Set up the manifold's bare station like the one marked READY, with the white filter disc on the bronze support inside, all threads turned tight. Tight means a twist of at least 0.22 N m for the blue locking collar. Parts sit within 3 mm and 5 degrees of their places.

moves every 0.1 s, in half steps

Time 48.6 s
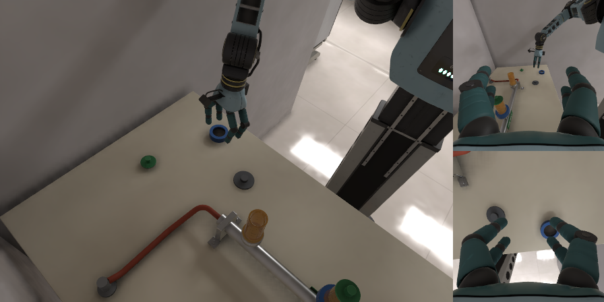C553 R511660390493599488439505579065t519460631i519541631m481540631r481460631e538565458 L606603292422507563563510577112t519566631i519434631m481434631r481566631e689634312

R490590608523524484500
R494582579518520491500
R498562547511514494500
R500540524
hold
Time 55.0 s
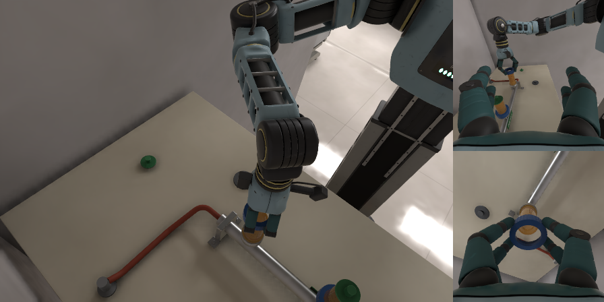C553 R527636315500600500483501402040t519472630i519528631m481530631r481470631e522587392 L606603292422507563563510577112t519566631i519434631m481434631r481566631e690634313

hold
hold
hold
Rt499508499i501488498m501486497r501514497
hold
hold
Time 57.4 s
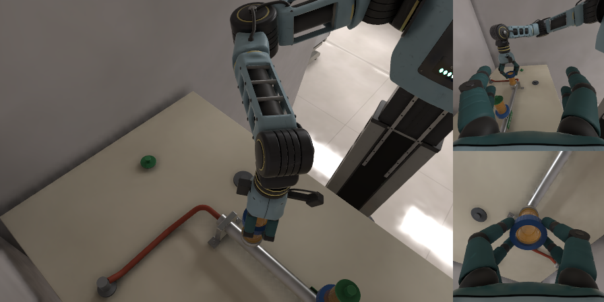C553 R527642316500600500483500402040t519472631i519528631m481530631r481470631e523590392 L606603292422507563563510577112t519566631i519434631m481434631r481566631e690634313

hold
hold
R502502501
R502508501
R502520501
R501534503
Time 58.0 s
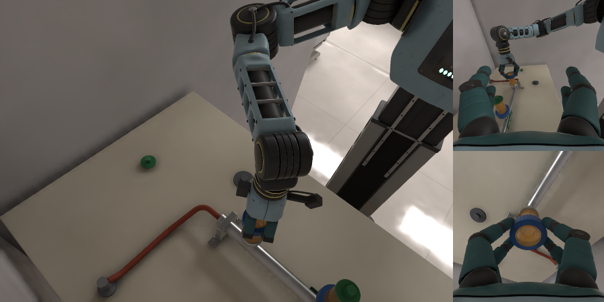C553 R527644316500600500482500402040t519472631i519528631m481530631r481470631e523590392 L606603292422507563563510577112t519566631i519434631m481434631r481566631e690634313

R501548503
R503558503
R504558502
R504554502
R502538501
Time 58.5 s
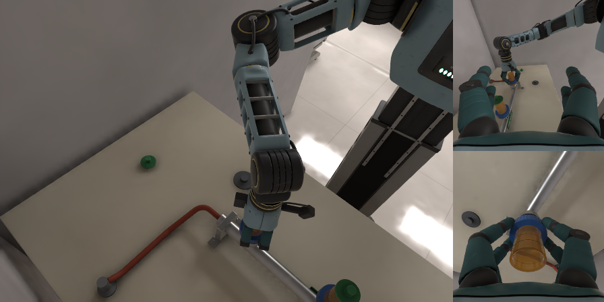C553 R527655316500600500482501402040t519472631i519528631m481530631r481470631e524594392 L606603292422507563563510577112t519566631i519434631m481434631r481566631e690634313

R501526503
hold
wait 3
Ri501487497m501486497r501514497
hold
R501498503500502500500i501487497m501486497r501514497
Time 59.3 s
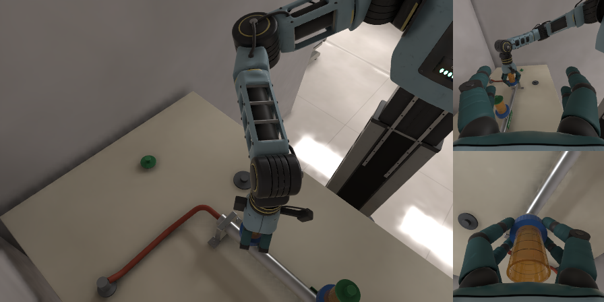C553 R528658316500600500483500402041t519472631i519528631m481530631r481470631e524595392 L606603292422507563563510577112t519566631i519434631m481434631r481566631e690634313

R499500502500506500500i501487497m501485497r501514497
R499500502500514500500i501487497m501486497r501514497
R499502502500536500500i501487497m501486497r501514497
R498502504500560500500i501487497m501486497r501514497
R498502504500592500500i501487497m501486497r501514497
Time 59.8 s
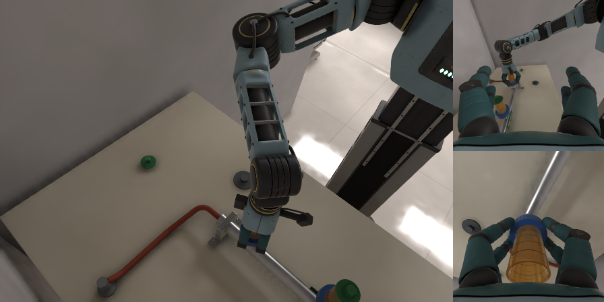C553 R528658315500600500468500405041t519472631i519528631m481530631r481470631e525595392 L606603292422507563563510577112t519566631i519434631m481434631r481566631e690634313

R498504504500618500500i501487497m501486497r501514497
R500504504500634500500i501487497m501486497r501514497
R500502504500642500500i501487497m501486497r501514497
R500502504500646500500i501487497m501486497r501514497
R500502504500648500500i501487497m501486497r501514497
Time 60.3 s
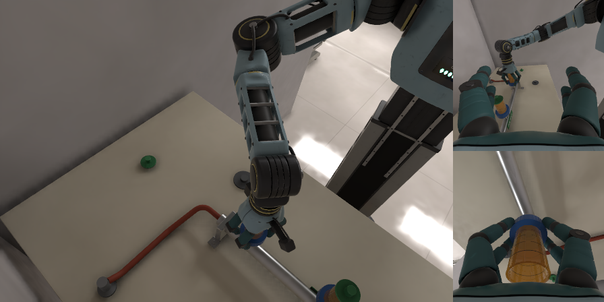C553 R528658315500600500408500461041t519472631i519528631m481530631r481470631e525597392 L606603292422507563563510577112t519566631i519434631m481434631r481566631e689634313

R500502504500648500500i501487497m501485497r501514497
R500502504500646500500i501487497m501486497r501514497
R500502504500646500500i501487497m501486497r501514497
R502502505501646498500i501487497m501486497r501514497
R502502505501648498500i501487497m501486496r501514496
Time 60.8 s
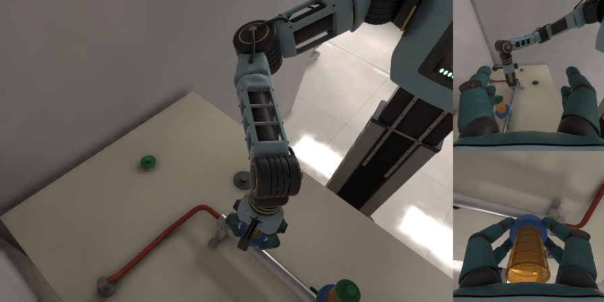C553 R527658315500600500416500555041t519472631i519528631m481530631r481470631e526600393 L606603292422507563563510577112t519566631i519434631m481434631r481566631e690634313

R503502503501648498500i501487497m501486496r501514496
R503502503502648501500i501488497m501486497r501514497
R503502503502646501500i501488497m501486497r501514496
R503502503500646500500i501488497m501486497r501514496
R503502503500646500500i501488497m501486497r501514497
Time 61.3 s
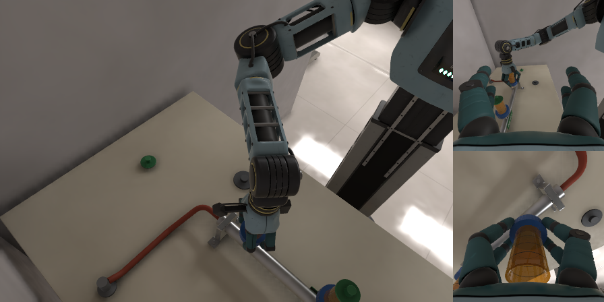C553 R527658316500600500498500600040t519472631i519528631m481530631r481470630e527602393 L606603292422507563563510577112t519566631i519434631m481434631r481566631e690634313

R504502502500646500500i501488497m501486497r501514497
R504502502500646500500i501488497m501486497r501514497
R502504501500648500500i501488497m501486497r501514497
R502504501501648498500i501488497m501486497r501514497
R502502501501648498500i501488497m501486497r501514497
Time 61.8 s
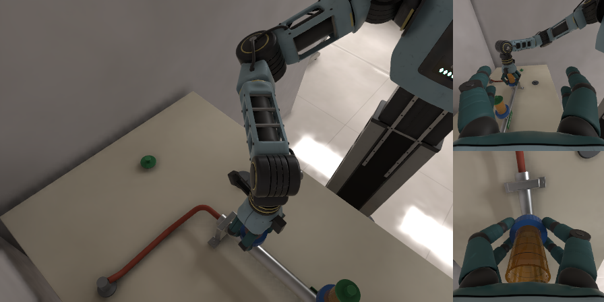C553 R527658316500600500582500557041t519472631i519528631m481530631r481470630e529606393 L606603292422507563563510577112t519566631i519434631m481434631r481566631e689634313

R502502501501646498500i501488497m501486497r501514497
R502502501500646500500i501488497m501486497r501514497
R502504501500646500500i501487497m501486497r501514497
R500504500500648500500i501487497m501486497r501514497
R500502500500648500500i501487497m501486497r501514497
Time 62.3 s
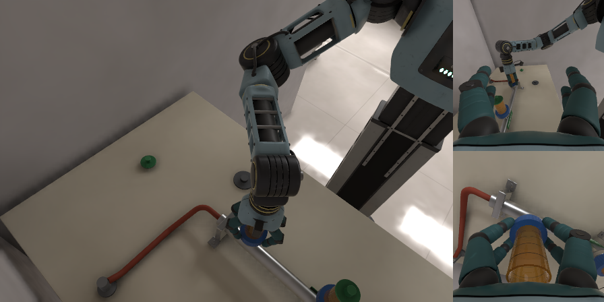C553 R528658316500600500593500464041t519472631i519529631m481530631r481470630e531609392 L606603292422507563563510577112t519566631i519434631m481434631r481566631e689634313

R500502500500648500500i501487497m501486497r501514497
R500502500500640500500i501487497m501486497r501514497
R499502502500604500500i501487497m501486497r501514497
Ri501487497m501486497r501514497
Ri501487498m501486497r501514497
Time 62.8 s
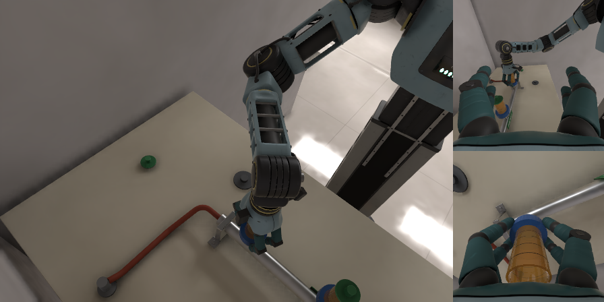C553 R528658316500600500539500408041t519472631i519528631m481530631r481470630e534613392 L606603292422507563563510577112t519566631i519434631m481434631r481566631e689634312

Ri501487497m501486497r501514497
Ri501487497m501486497r501514497
Ri501487497m501486497r501514497
R499500502i501487497m501486497r501514497
Ri501487497m501486497r501514497
Ri501487497m501486497r501514497
Ri501487497m501486497r501514497
Rt500506499i501489498m501488498r501512498
R499500502500498500500t500503499i501495499m501495499r501505499
R499502502500494500500t500499500i500501500m500501500r500499500
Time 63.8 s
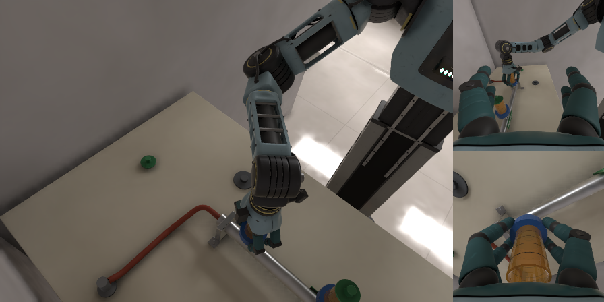C553 R528658316500600500535500406041t519472631i519529631m481530631r481470630e534613392 L606603292422507563563510577112t519566631i519434631m481434631r481566631e689634313

R499502502500482500500t500497500i500503500m500503500r500497500
R499502502500466500500t500496500i500504500m500504500r500496500
R499502502500432500500
R499500502500394500500t500498500i500502500m500502500r500499500
R501498503500364500500
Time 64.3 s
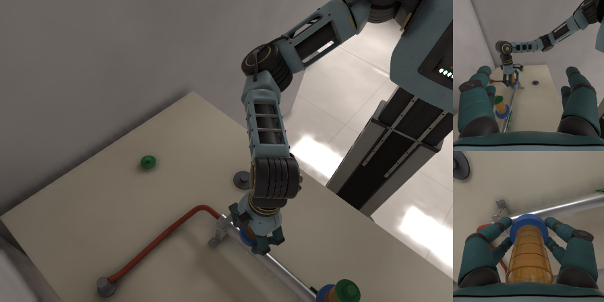C553 R527659316500600500562500421050t519467631i519533631m481534631r481466630e533612392 L606603292422507563563510577112t519566631i519434631m481434631r481566631e689634313

R502498501498348499500t500498500i500501500
R501498503500342500500i500501500r500499500
R500498500500342500500
R499498502500340500500
R500498500500340500500
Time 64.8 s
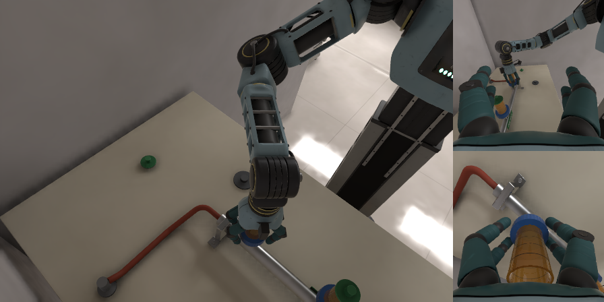C553 R527659316500600500599500513052t519466631i519534631m481534631r481466630e530607392 L606603292422507563563510577112t519566631i519434631m481434631r481566631e689634313

R502498501500340500500
R501498503500340500500
R501498503498340499500
R503498503500340500500
R502498501498340499500
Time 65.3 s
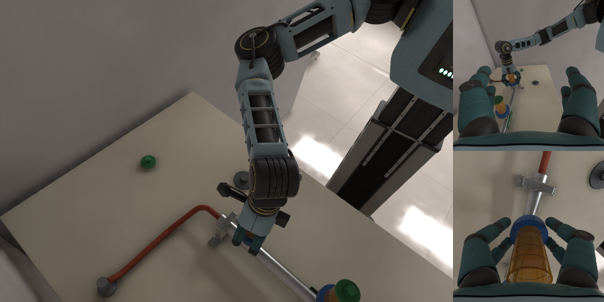C553 R527659316500600500535500594052t519466631i519534631m481534631r481466630e527602392 L606603292422507563563510577112t519566631i519434631m481434631r481566631e690634313

R501498503500342500500
R501498503500342500500
R501500503500340500500
R502498501498340499500
R502498501498340499500
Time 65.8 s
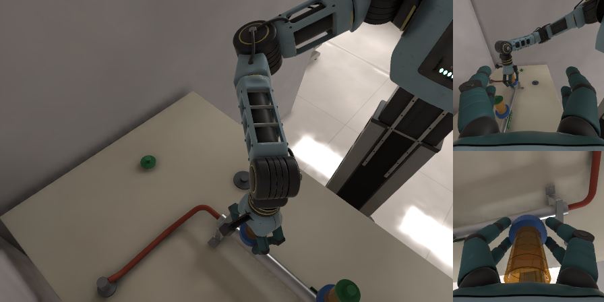C553 R527659316500600500435500576052t519466631i519534631m481534631r481466630e526599392 L606603292422507563563510577112t519566631i519434631m481434631r481566631e690634313

R502498501498340499500
R501498503500340500500
R501500503500340500500
R501498503500340500500
R501500503500340500500
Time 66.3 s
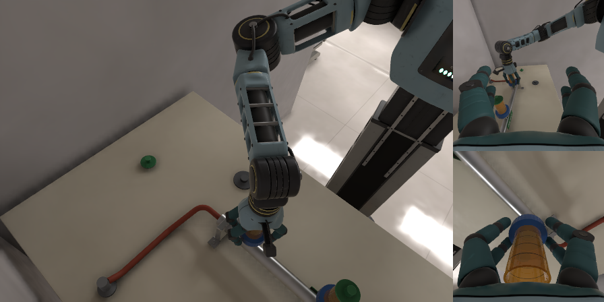C553 R527659316500600500402500479052t519466631i519534631m481534631r481466630e525596392 L606603292422507563563510577112t519566631i519434631m481434631r481566631e690634313

R501498503500340500500
R502498501500340500500
R502498501500344500500
R502498501498380499500
R501500503501426498500
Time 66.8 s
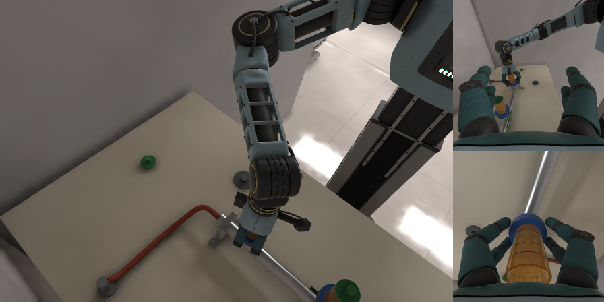C553 R527659316500600500468500405052t519466631i519534631m481534631r481466630e524594392 L606603292422507563563510577112t519566631i519434631m481434631r481566631e689634313

hold
R502498501500488500500
R502498501
hold
Rt500503500i500497500m500497500r500503500
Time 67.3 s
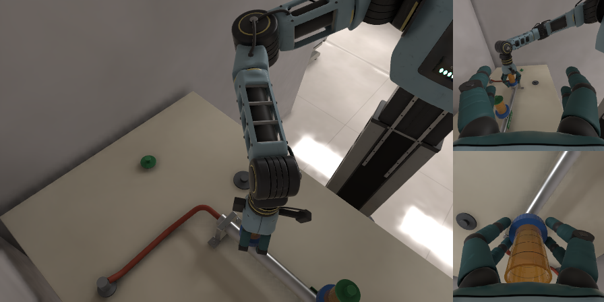C553 R527659316500600500483500402052t519466631i519534631m481534631r481466630e524594392 L606603292422507563563510577112t519566631i519434631m481434631r481566631e689634313

R501498503500514500500t500512500i500488500m500488500r500512500
R501500503500532500500
R501500503500570500500t500502500i500492500m500492500r500508500
R502500501500608500500t499502499i500495498m500497499r500503499
R502500501500638500500t499506498i500489497m500492497r500508498
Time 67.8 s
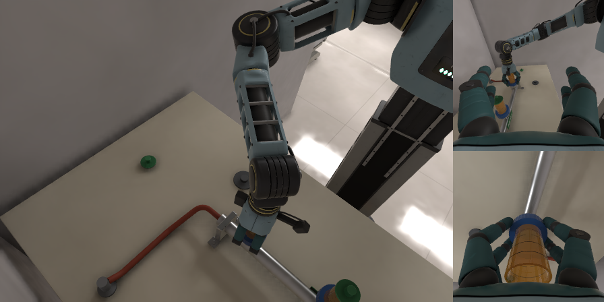C553 R527659316500600500447500415044t519469631i519530631m481529631r481471631e524594392 L606603292422507563563510577112t519566631i519434631m481434631r481566631e689634313

R502500501500654500500t500509498i500487496m500488497r500512497
R502500501500660500500m500489497
R502500501500662500500i500488497
R502500501500662500500m500490498e507520499
R500498500500662500500
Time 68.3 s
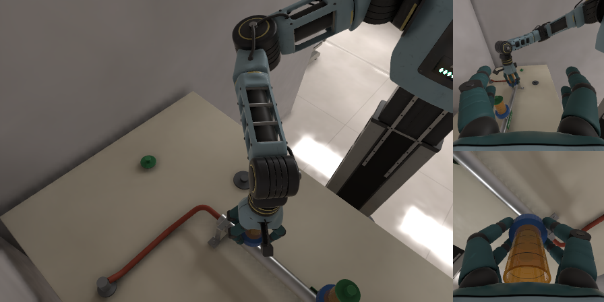C553 R527659316501600500400501506042t519470631i519529631m481528631r481471631e525597392 L606603292422507563563510577112t519566631i519434631m481434631r481566631e689634313

R500498500502662501500
R500498500502662501500
R500500500502662501500
R500500500499662502500
R500500500499662502500
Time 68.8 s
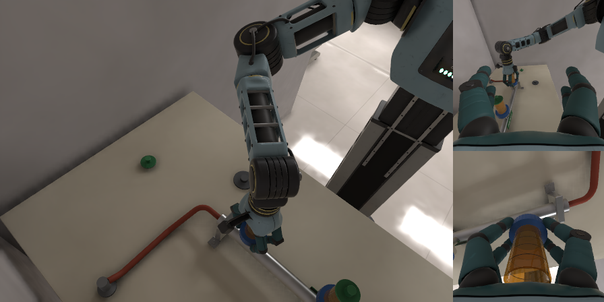C553 R528659316501600500459500591042t519471631i519529631m481528631r481471631e526600392 L606603292422507563563510577112t519566631i519434631m481434631r481566631e689634312

R500498500499662502500
R497498501502662501500
R497500501502662501500
R497500501502662501500
R499500502500662500500
